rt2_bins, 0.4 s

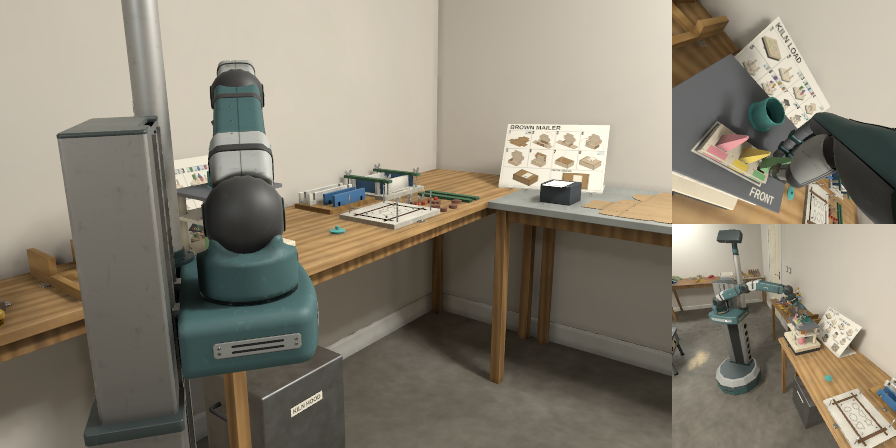R 125 767 1082, 31 2 -95, -33 94 -8, 6, tips 15 36 125, 21 59 126, 4 54 125. Base. Camera 4 -801 1326, 22 94 -25, 97 -23 -3

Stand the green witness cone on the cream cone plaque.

0 129 129 124 128 128 128 255 128 128 128 128 128 128 128 128 128 128 128 128
